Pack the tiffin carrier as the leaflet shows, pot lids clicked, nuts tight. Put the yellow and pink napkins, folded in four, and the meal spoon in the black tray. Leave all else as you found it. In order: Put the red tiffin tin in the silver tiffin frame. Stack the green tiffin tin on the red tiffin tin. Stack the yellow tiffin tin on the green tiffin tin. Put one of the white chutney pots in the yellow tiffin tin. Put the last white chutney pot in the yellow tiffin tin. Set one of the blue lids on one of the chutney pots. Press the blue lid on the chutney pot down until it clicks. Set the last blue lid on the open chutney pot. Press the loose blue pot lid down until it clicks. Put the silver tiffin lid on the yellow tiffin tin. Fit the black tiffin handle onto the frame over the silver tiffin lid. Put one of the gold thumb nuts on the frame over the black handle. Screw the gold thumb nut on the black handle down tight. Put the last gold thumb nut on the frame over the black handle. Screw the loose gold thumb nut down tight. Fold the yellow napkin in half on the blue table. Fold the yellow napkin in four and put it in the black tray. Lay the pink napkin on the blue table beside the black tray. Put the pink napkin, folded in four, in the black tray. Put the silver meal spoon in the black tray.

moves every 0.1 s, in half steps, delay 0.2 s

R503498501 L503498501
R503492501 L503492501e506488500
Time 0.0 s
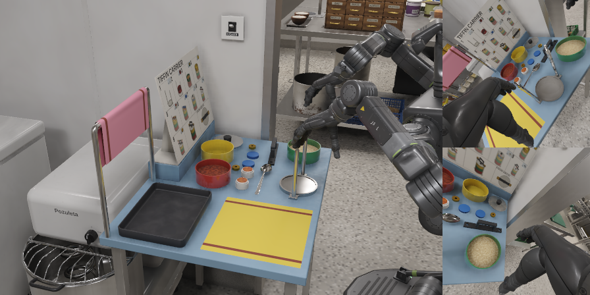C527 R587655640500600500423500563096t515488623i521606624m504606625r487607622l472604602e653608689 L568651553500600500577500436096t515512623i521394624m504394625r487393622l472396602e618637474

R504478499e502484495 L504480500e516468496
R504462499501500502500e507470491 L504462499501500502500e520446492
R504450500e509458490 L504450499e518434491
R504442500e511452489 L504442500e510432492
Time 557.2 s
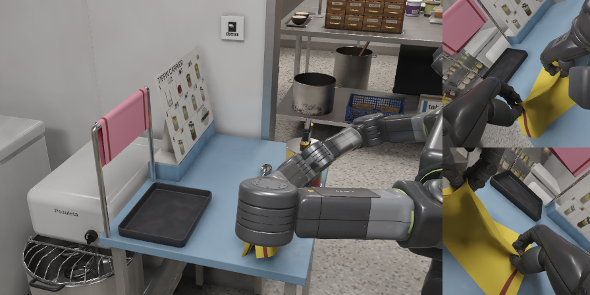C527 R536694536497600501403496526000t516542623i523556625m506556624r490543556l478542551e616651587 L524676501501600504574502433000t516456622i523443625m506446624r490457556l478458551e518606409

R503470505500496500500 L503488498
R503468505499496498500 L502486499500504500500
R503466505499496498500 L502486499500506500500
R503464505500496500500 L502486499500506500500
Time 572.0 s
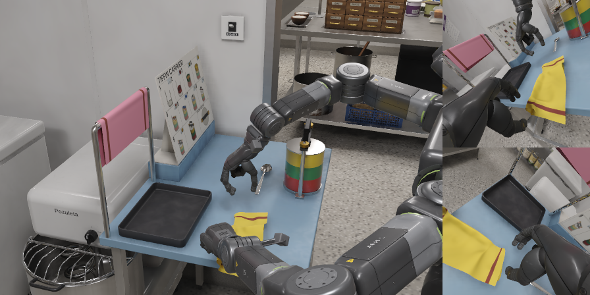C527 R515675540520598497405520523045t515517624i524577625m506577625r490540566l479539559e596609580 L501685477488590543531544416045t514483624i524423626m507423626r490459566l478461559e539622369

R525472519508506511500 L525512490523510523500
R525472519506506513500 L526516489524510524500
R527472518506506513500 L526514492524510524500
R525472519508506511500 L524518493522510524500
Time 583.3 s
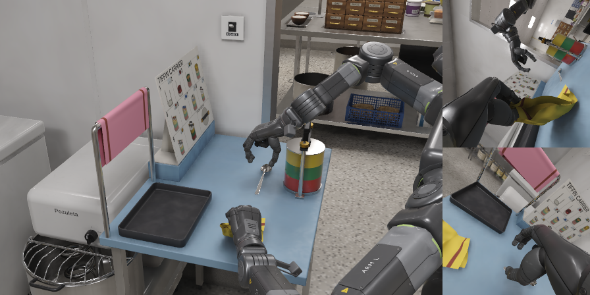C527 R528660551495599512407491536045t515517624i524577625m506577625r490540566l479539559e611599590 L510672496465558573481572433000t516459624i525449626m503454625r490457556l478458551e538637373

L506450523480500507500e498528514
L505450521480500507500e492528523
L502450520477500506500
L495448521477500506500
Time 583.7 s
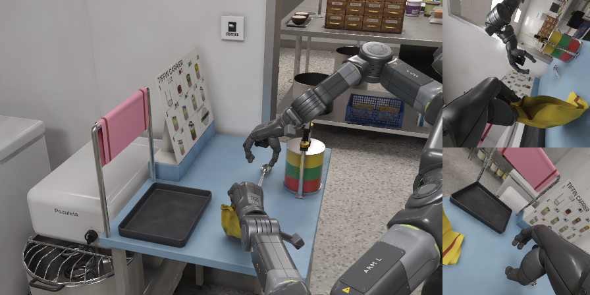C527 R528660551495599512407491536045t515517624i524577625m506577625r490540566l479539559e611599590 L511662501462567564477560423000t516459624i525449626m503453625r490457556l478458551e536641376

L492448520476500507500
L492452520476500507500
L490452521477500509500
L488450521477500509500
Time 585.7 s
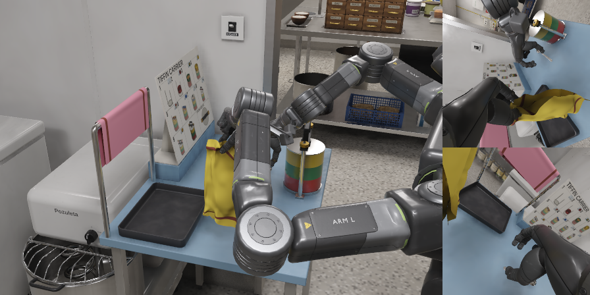C527 R528660551495599512407491536045t515517624i524577625m506577625r490540566l479539559e611599590 L501630512449584520472506404000t516459624i525449626m503453625r490457556l478458551e517622410

hold
hold
hold
L486500500
L470500502
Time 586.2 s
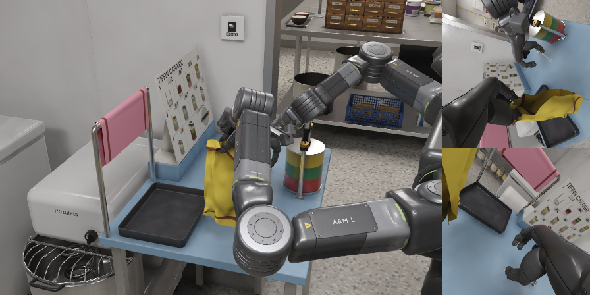C527 R528660551495599512407491536045t515517624i524577625m506577625r490540566l479539559e611599590 L501630512449584520472506404000t516459624i525449626m503453625r490457556l478458551e517622410

L452500502497500500500
L441500502
L433500503498500501500
L433502503497500502500
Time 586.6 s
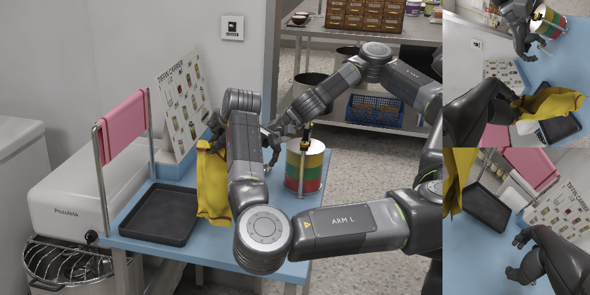C527 R528660551495599512407491536045t515517624i524577625m506577625r490540566l479539559e611599590 L492631513449584519472505404000t516458624i525449626m503453625r490457556l478458551e517622412

L433500503
L435500501
L435500501498500501500
L435502501497500502500
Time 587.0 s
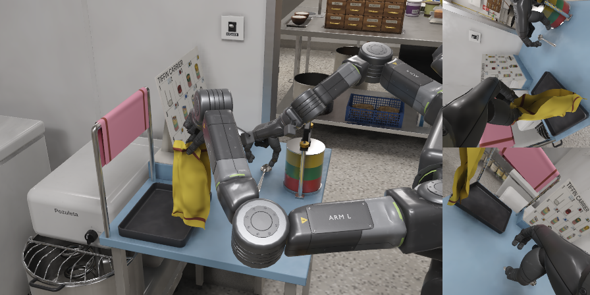C527 R528660551495599512407491536045t515517624i524577625m506577625r490540566l479539559e611599590 L477631513449584518472503404000t516458624i525449626m503453625r490457556l478458551e516622416

L439504504e498488528
L448510502
L464514501500500503500
L480520499
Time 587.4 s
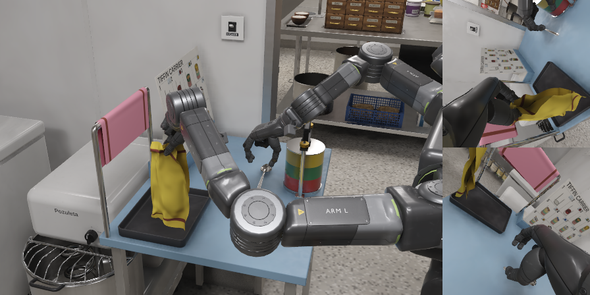C527 R528660551495599512407491536045t515517624i524577625m506577625r490540566l479539559e611599590 L464633513448584516471501404000t516458624i525449626m503453625r490457556l478458551e516620422

L491524501
L498528501
L501530502
L504530502
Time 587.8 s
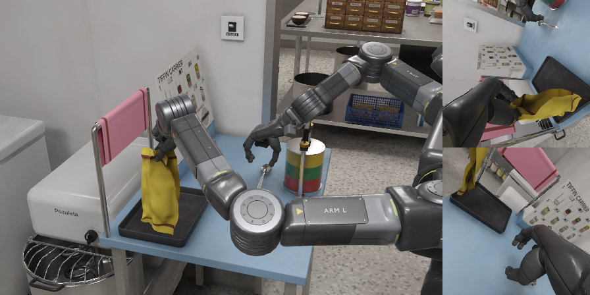C527 R528659551495599512407491536045t515517624i524577625m506577625r490540566l479539559e611599590 L460638514448584516471501404000t516458624i525449626m503453625r490457556l478458551e516623423

L506528508497500500500
L506524513496500501500
L508518519494500502500
L510516522494500502500
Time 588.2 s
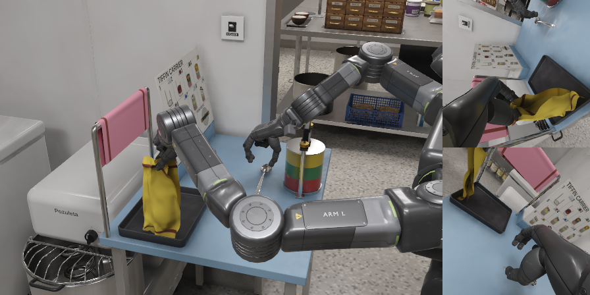C527 R528660551495599512407491536045t515517624i524577625m506577625r490540566l479539559e611599590 L461645515448584515471499404000t516458624i525449626m503453625r490457556l478458551e516625424

L509514523494498502500
L509514523492498503500
L509516523492500503500
L512516524495500503500
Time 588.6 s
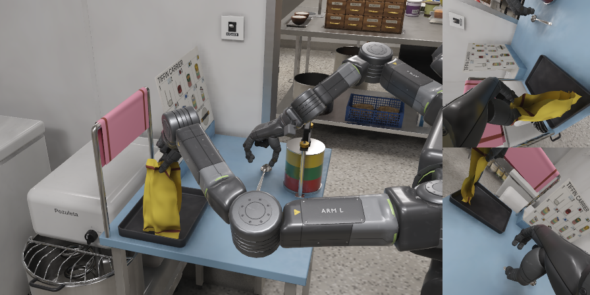C527 R528660551495599512407491537045t515517624i524577625m506577625r490540566l479539559e611599590 L462649520447584510472494404000t516458624i525449626m503453625r490457556l478458551e516626428

L510516522495500503500
L509516520494500502500
L509516520
L509518520498500501500
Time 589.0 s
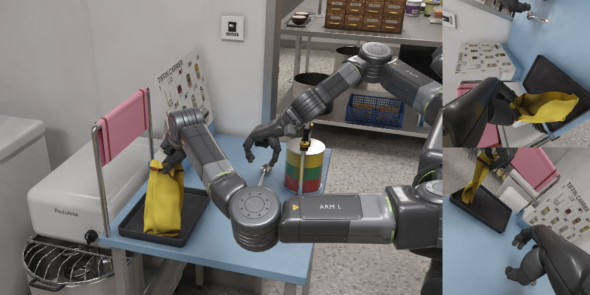C527 R528660551495599512407491536045t515517624i524577625m506577625r490540566l479539559e611599590 L464653524445583507472489405000t516458624i525449626m503453625r490457556l478458551e517626433

L509520520498500501500
L508518519497500502500
L507518520
L507518520498500501500
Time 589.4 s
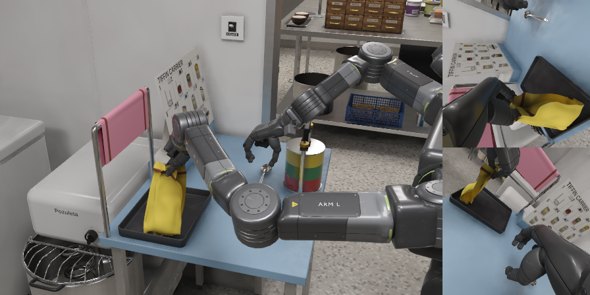C527 R528660551495599512407491536045t515517624i524577625m506577625r490540566l479539559e611599590 L465657529445583505472487405000t516458624i525449626m503453625r490457556l478458551e517627437

L509518520497500500500
L509518520
L508518519497500502500
L508518519
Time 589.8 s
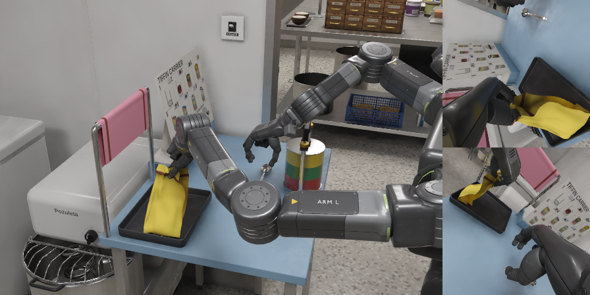C527 R528660551495599512407491536045t515517624i524577625m506577625r490540566l479539559e611599590 L466661533445583504472486405000t515458624i525449626m503453625r490457556l478458551e518629441

L507516517498500501500
L508514514498500501500
L505510511
L505506507498500501500
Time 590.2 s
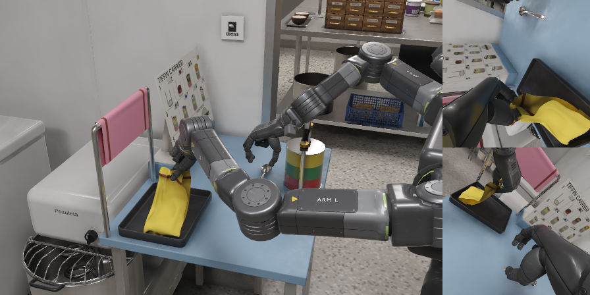C527 R528660552495599512407491536045t515517624i524577625m506577625r490540566l479539559e611599590 L467665537444583502472484405000t515458624i525449626m503453625r490457556l478458551e519630445

hold
hold
L502498499
hold
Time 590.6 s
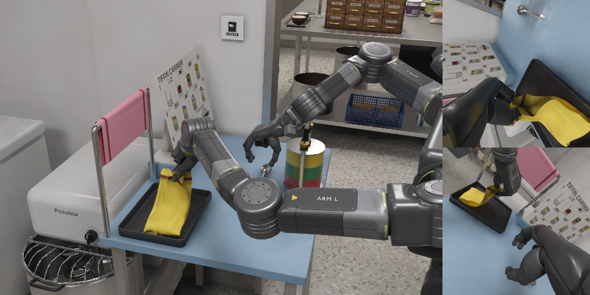C527 R528660552495599512407491536045t515517624i524577625m506577625r490540566l479539559e611599590 L468666538443582501472483405000t516458624i525449626m503453625r490457556l478458551e519630447

hold
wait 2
L502498496e499494498
hold
hold
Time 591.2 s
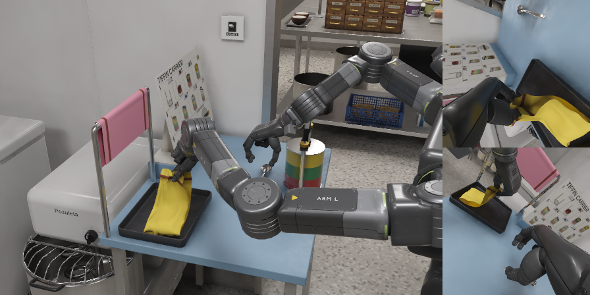C527 R528660552495599512407491536045t515517624i524577625m506577625r490540566l479539559e611599590 L468667538443582502472483405000t516458624i525449626m503453625r490457556l478458551e519630446

hold
hold
hold
hold
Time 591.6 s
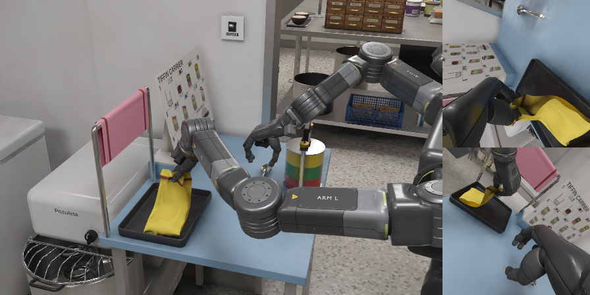C527 R528660552495599512407491536045t515517624i524577625m506577625r490540566l479539559e611599590 L468667538443582502472483405000t516458624i525449626m503453625r490457556l478458551e519629446

hold
L502500503
L506502508
L508506514
L507510517
L508510519
L508510519
